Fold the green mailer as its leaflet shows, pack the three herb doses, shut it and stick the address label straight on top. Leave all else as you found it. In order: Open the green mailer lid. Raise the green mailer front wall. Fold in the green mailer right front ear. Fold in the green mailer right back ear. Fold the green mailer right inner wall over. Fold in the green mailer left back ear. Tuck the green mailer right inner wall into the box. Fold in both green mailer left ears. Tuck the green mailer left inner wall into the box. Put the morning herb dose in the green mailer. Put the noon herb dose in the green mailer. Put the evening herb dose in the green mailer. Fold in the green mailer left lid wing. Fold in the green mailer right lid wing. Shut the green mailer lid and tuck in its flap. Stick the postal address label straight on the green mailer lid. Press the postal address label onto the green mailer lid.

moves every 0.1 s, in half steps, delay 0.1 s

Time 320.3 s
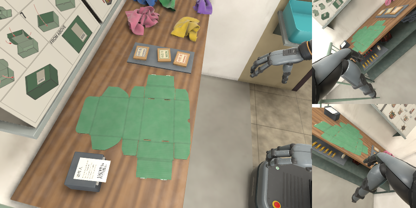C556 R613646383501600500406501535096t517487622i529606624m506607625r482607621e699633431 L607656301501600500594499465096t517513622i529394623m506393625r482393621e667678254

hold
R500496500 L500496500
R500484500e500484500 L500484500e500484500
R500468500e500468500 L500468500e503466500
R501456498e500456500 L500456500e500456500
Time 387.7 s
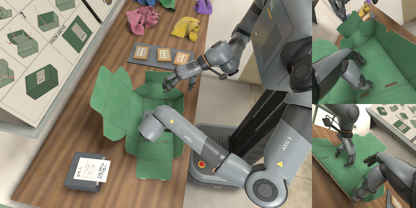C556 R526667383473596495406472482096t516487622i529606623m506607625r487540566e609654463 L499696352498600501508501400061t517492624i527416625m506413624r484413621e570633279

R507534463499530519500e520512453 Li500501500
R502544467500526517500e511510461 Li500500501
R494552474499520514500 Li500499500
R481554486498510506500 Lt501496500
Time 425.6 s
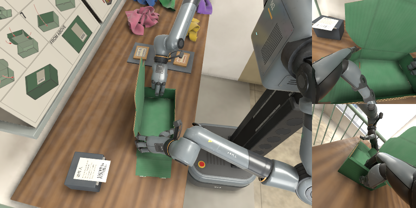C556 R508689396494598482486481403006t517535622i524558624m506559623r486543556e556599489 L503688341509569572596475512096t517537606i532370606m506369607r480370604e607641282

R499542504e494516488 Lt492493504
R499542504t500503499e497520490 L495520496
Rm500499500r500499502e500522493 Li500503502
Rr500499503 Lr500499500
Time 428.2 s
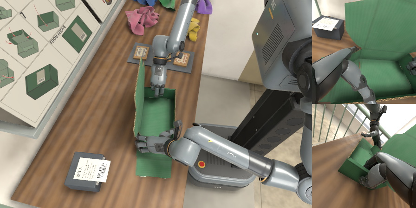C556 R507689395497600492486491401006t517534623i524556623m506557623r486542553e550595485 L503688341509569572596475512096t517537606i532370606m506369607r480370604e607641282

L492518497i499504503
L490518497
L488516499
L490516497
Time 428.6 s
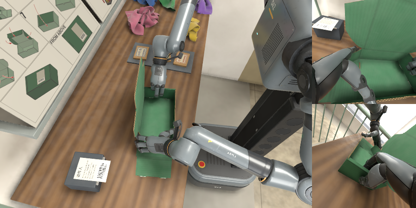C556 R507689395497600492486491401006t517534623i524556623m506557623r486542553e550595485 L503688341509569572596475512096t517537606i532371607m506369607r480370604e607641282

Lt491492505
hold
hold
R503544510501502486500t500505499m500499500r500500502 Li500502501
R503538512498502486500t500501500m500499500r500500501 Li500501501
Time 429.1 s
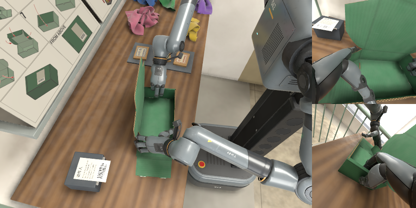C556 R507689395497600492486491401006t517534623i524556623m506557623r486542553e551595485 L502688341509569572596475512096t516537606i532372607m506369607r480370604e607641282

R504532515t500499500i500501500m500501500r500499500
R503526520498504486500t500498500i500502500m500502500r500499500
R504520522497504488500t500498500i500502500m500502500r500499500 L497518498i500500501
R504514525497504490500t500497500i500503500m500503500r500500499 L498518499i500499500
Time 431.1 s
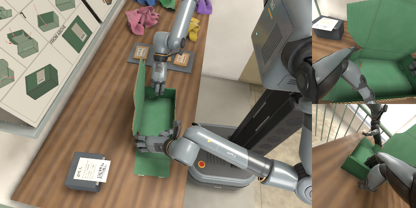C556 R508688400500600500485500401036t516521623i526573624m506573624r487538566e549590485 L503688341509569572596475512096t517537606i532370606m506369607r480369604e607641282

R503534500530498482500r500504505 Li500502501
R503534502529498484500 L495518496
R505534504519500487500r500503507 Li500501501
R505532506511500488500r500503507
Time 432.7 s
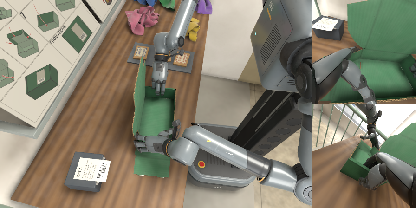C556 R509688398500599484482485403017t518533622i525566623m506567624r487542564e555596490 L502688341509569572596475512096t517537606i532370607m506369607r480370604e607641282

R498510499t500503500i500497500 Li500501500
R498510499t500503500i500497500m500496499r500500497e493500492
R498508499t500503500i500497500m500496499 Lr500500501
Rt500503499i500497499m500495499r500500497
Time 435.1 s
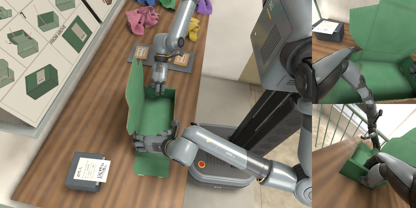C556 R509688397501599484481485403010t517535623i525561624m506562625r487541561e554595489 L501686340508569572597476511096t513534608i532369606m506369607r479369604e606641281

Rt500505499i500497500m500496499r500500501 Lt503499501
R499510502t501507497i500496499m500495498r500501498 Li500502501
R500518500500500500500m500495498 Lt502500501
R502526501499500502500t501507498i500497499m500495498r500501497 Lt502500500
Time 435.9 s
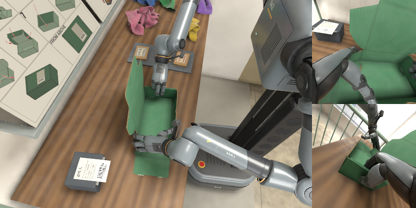C556 R509689396495598483483482403006t517534623i524557623m506558623r486544557e554596489 L501686340508569572597477511096t517535608i532370606m506369607r479369604e606641282

hold
hold
hold
hold
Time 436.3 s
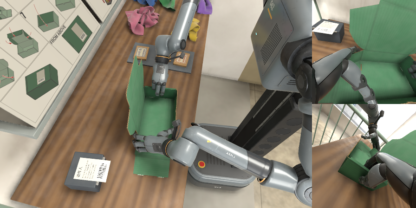C556 R509689396494598483483482403007t517534623i524557623m506557623r486544557e554596489 L501686340508569572597477511096t517536607i532371607m506369607r479369604e606641282

hold
R505526504507502490500t501513496i500498499m500496498r500499500 L491494499501502491500
R504518501513502489500t502522492i499494498m500492496e479482482 L488484496502504484500
R504510498513502489500t503527488i499490496m500489494e479478482 L486478495501504481500
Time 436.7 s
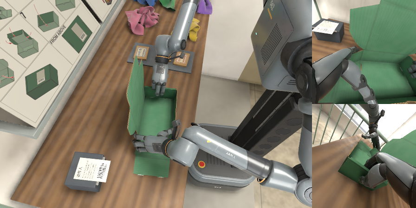C556 R509689397496599487483486402006t517535623i524557623m506557623r486544557e552593487 L501685340511568572596473510096t517536607i532371607m506369607r479369604e603640280

R504502498514502491500t503527488e483480485 L489476495500506483500i500499499
R505494496514502491500m500488494 L495470496495510496500
R504488501512502494500i499490496 L502466497489516512500
R502490524507502498500 L507464498485518517500r500501500
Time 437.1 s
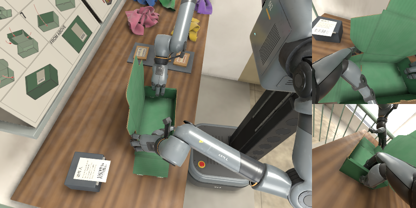C556 R509688397500600497482498402004t517536623i524556623m506557623r486543557e549589485 L499679339520569570594467505096t517536607i532370606m506369607r479369604e599637276

R505496551m500489495 L507464498484520518500
R507500562501500498500 L504464498486520519500
R504500562e524484525 L503466500487518518500
R505500561e527482527 L503480500493510510500
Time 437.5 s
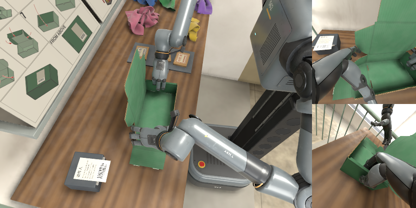C556 R510687406501600500481500402004t517536623i524556623m506557623r486543557e553587489 L500672338519578560598479495096t517536607i532370606m506369607r480370604e598633273

R505500561 L501496498498504503500
R505502561
R506500556
R504500535
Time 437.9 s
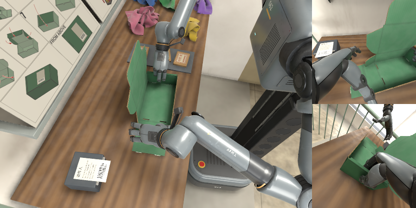C556 R512687421501600499482500402004t517536623i524556623m506557623r486543557e562585497 L500670338519581556598484491096t517536607i532370606m506369607r480370604e598632272

R501500513
R499500502502500501500
hold
hold
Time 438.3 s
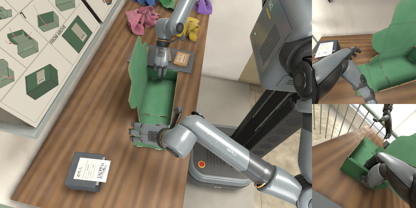C556 R512687424501600500482500402004t517536623i524556623m506557623r486543557e563584498 L500670338519581556598484491096t517536607i532370606m506369607r480370604e598632272

hold
hold
R501500498 L503498500
R504500498 L504496498
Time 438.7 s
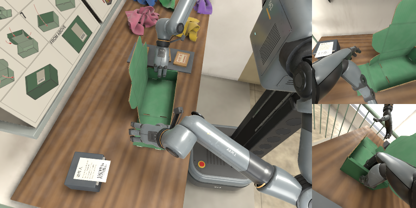C556 R512687424501600500482500402004t517536623i524556623m506557623r486543557e563584498 L500670338519581556598484491096t517536607i532370606m506369607r480370604e598632272

R506498499
L503500500
hold
hold
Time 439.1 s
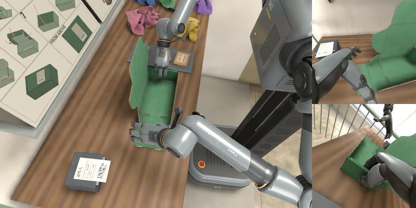C556 R513687424501600500482500402004t517536623i524556623m506557623r486543557e563584498 L501669338519581556598484491096t517536607i532370606m506369607r480370604e599631272

Rt503522491i499491497m500491496 L500500500
Rt501510497i500496499m500496499
R500500500t500499500i500501500m500501500
hold
Rt500499500i500502500m500502500
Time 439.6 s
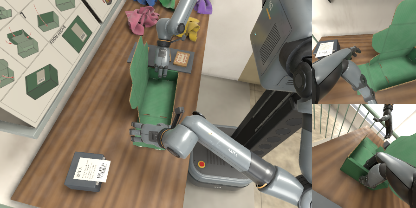C556 R513687424501600500482500402008t517534623i525558623m506558623r486543557e563584498 L501669338519581556598484491096t517536607i532370606m506369607r480370604e599631272

Rt500499500i500502500m500502500
Rt500496500i500505500m500504500
R500500500t500489500i501511501m500510501r500498504
Ri501509501r500497506
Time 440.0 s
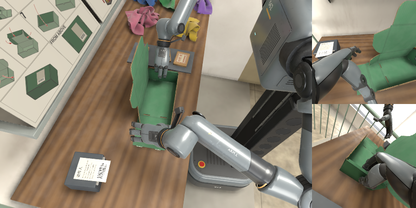C556 R513687424501600500482500402018t517529623i525564624m506564624r487542558e563584498 L501669338519581556598484491096t517536607i532370606m506369607r480370604e599631272

Rt500494500m500506501r500498507
Ri500502500m500503500r500500505
Rr500500503
Rr500500502
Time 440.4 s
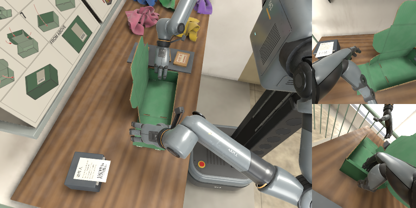C556 R513687424501600500482500402031t517523623i526570624m506571624r487540566e563584498 L501669338519581556598484491096t517536607i532370606m506369607r480370604e599631272

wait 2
Li500501501
Lt499497503i499505506m500513506r500505503
Lt499491508i498512511m500551506r503533511
Lt500483513i498518514m500576484r507575495
Lt500481511i498518511m500566463r506578466
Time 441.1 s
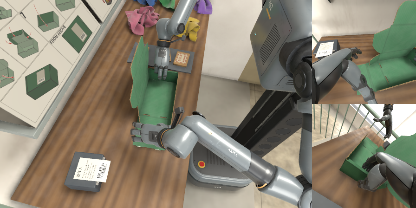C556 R513687424501600500482500402031t517523623i526570624m506571624r487540566e563584498 L501669338519581556598484491096t517530613i531378614m506406615r482394613e599631272

Lt500486507i498514507m500533467r503548457
hold
Lm500502494r500503490
Lm500501496r500501494
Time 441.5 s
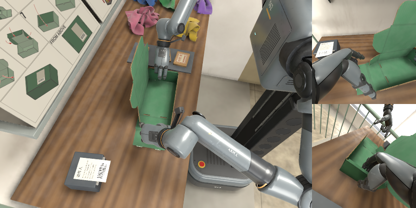C556 R513687424501600500482500402031t517523623i526570624m506571624r487540566e563584498 L501669338519581556598484491072t517513622i529395624m506455579r487459573e599631272

R500488500t500495500i501506500m500505500 L503502502499504502500t500495501i500504501
R500460500t500489500i501511500m500510500 L511504508492514507500t500490501i499510501
R499440492500502500500m500509500e508466506 L519508514489524512500t500490501i499511501r500500499
R496442472500506500500t500494500e497464498 L521508515489528512500t500489499i499512497e497488490
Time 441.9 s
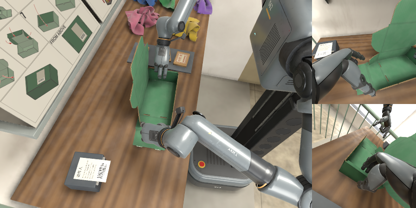C556 R512681424501600500481500402046t517516623i526578624m506578624r487540566e565580499 L502670339520583551598487484059t517505623i528403625m506456575r487460567e599629271

R489462450500512500500e481472486 L521510515489528512500t500489494i499511492
R486488428500520500500e464496474 L521510513489528512500t500488488i499510489
R483514421500520500500 L519506514488528513500t500490497i500504501m500500499r500500499
R491552444498512499500 L521510515488528513500t500501499i500499499m500501500r500500499
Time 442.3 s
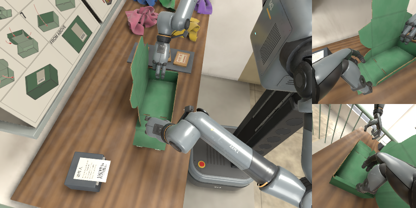C556 R510675414500600501472501404052t517512623i527581624m506581624r487540566e561577496 L507672341521589541594493466039t517492617i527417617m506456575r487460567e598628269

R497578473497506500500 L521510515489528512500t500499496i500502496r500501500
R499584492 L520508517489528512500t500493498i499509497m500500499r500500499
R500574500 L517512517491526513500t500501499i500499499m500499500r500500501
R502552501 L517520517492524511500t500500499i500499499
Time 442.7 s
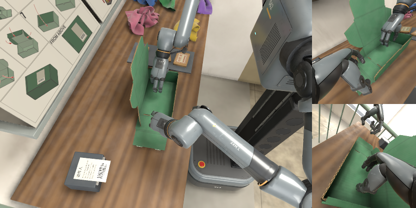C556 R509691406501600500466500406052t517512623i527581624m506581624r487540566e555593490 L512675345519595526584498445029t517485614i527422616m506456574r487460566e596625268

R502534501 L520532524491520509500t501494498i500506497m500500499r500500499
R500528500 L519554536t500500496i500500496m500501500r500499500
R500528503 L514560535t500496499i500504499m500500499r500500499
L505536521t499504499i500496499m500500501r500500501
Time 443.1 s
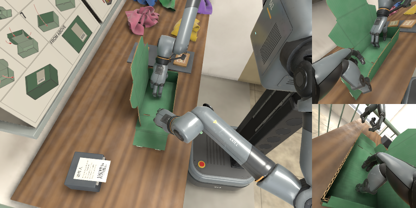C556 R508696405500600500466500406055t517510623i527581624m506581624r487540566e555596489 L515682350517597520577500436027t518483612i527424613m506456574r487460566e595628270

R502528507t500504501 Lt499503499
Rt500505501i500500501 Lt500504499
Rm500501501
Rt500506501i500501501 L497502500
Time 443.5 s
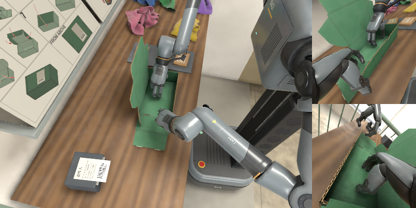C556 R508696405500600501466501406055t517509623i527580624m506580624r487540566e554596489 L516687352517597520577500436032t517487611i527421612m506456575r487460567e596631272

Rt500507501
L493504500
Rt500505500
Ri500499500m500498500
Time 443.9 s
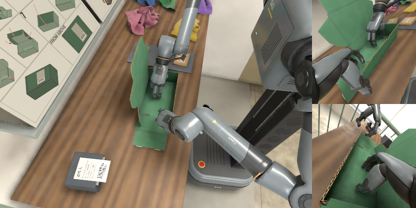C556 R508696405500600501466501406054t517510624i527581625m506581625r487540566e554596489 L516687352517597520577500436033t517488611i527420612m506456575r487460567e595631272

Rt500509499i500496499m500496499r500500498
Rt500512499i500495499m500495499r500500497
Rt500511499i500496499m500497499r500500497 L494502501
Rt500509500i500497500r500500497 L495520514
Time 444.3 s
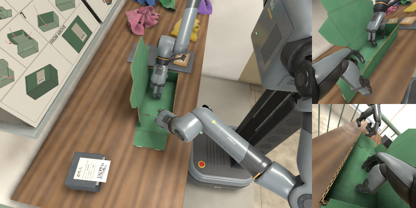C556 R508696405500600501466501406053t517510623i527580624m506577624r487540565e554596489 L516687352517597520577500436033t517488611i527420612m506456575r487460567e595631272

Rt500507500i500499500m500502500r500500497 L495546531
Rt500506500r500500497 L479544532
Rt500505501i500500501m500503501r500501498 L457526525
Rt500504501r500501501 L445512522
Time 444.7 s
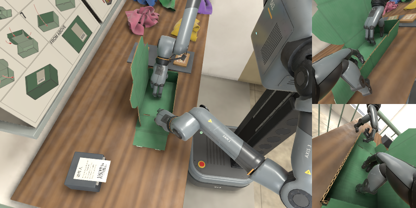C556 R509696405500600501466501406052t517510623i527580624m506578624r487540561e554596489 L515694357517597520577499436033t517488611i527420612m506456575r487460567e593636276

Rt500504500r500500502 L444506523
Rt500504500i500501500r500500503 L449502532t500499500
L457500543
L471500550
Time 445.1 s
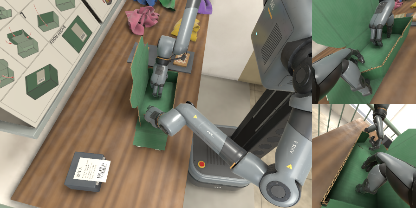C556 R508696405500600500466500406053t517509623i526579625m506580624r487541562e554596489 L504695363517596520577499436034t518488611i527420612m506456575r487460567e583640282

Rt500504500r500499501 L484500555t499499499
Rm500501500 L500502557
Rr500500501 L513502554t500499499
Rt500504500 L499498512
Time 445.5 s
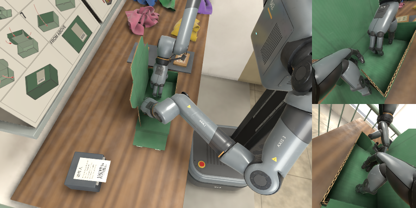C556 R508696405500600500466500406054t517509623i526579624m506580624r487540564e554596489 L501695376517596520577499436033t516487610i527420612m506456575r487460567e578645292

Rr500500501 L470494456
L453496419
L453498409503498500500
L458500415510488497500t500500501
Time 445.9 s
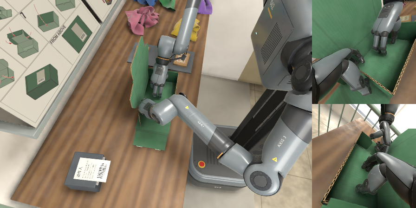C556 R508696405500600500466500406054t517509623i526579624m506580624r487540565e554596489 L495694365517597520577500436032t517487610i527420612m506456575r487460567e576640285

L466502428515476493500
L467502436518470493500i500499500
L470504439520468493500
L466508455521468495500
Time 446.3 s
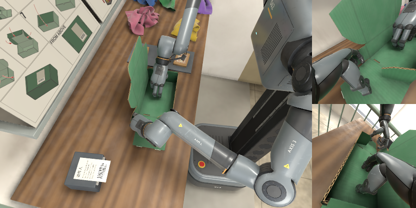C556 R508696405500600500466500406054t517509623i526579624m506580624r487540565e554596489 L489693350515593534587504451032t517487610i527420612m506456575r487460567e581638280

L456512478520468497500
L462514512516474499500
L477514542509482501500
L502510551504490501500
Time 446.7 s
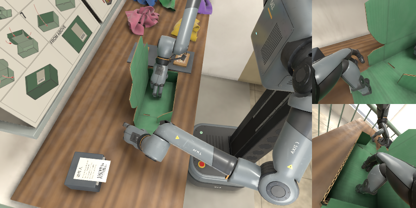C556 R508696405500600500466500406054t517509623i526579624m506580624r487540565e554596489 L482695347508587548595507470032t517487610i527420612m506456575r487460567e582641284

L531506542502496501500
L552504528
L559504514e560512502
L559502518
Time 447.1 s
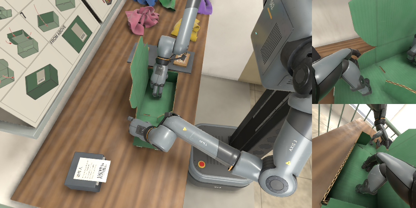C556 R508696405500600500466500406054t517509623i526579624m506580624r487540565e554596489 L489696356505586550596509475033t517487610i527420612m506456575r487460567e592646289

L554502532
L539502548
L525504558
L513502564494498498500t501501500
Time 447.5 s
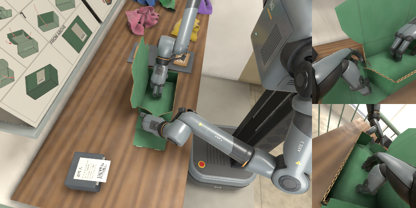C556 R508696405500600500466500406054t517509623i526579624m506580624r487540565e554596489 L500696363505586550596509475033t517487610i527419612m506456575r487460567e600650294

L503498564486492495500i500501500
L497494565479490495500
L498494568473488493500i500501499
L497496548479490495500i500500499
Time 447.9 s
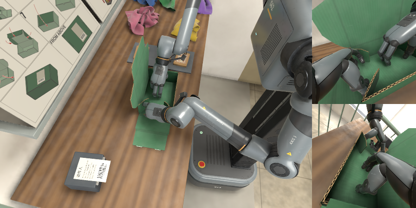C556 R508696405500600500466500406054t517509623i526579624m506580624r487540565e554596489 L502696376506591540598503480033t516487610i527421612m506456575r487460567e599656309

L496498519491494499500
Li500499500
L496502499498500499500t501500499
hold
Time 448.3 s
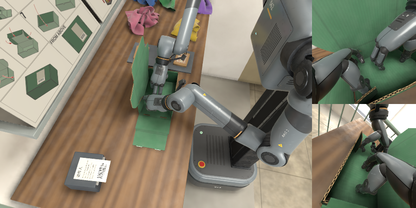C556 R508696405500600500466500406054t517509623i526579624m506580624r487540565e555597489 L502695381506594534599500484033t518488610i527421611m506456575r487460567e599657313

Li500499501
L496504499
L492502470
L485502429t500501501
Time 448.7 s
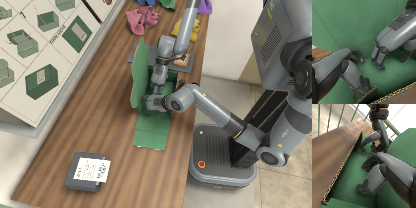C556 R508696405500600500466500406054t517510623i527579624m506580624r487540565e554597489 L502695378506594534599500483033t518487610i527420612m506456575r487460567e599656311

L480500409
L479500403t499501501
L482490415497508500500t499500500
L485472432494518501500
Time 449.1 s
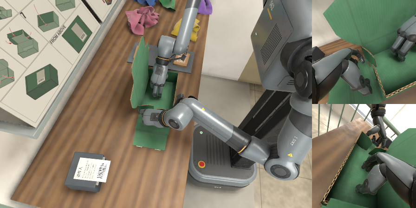C556 R508696405500600500466500406054t517509623i526579624m506580624r487540565e554596489 L498693358506594533598500481033t517488611i527420612m506456575r487460567e599652298

L486460445490528500500
L486454455489534502500
L486466465490534503500
L489484475494536505500
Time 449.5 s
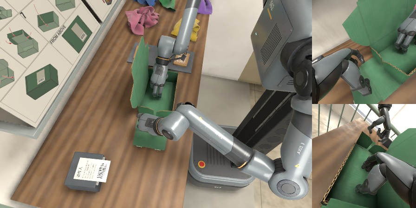C556 R508696405500600500466500406054t517509623i526579624m506580624r487540565e554597489 L496685348510596525592501462033t517488610i527420612m506456575r487460567e594645287

L491496481495536506500
L492502484497536508500
L491504486500536507500
L493506485498536506500
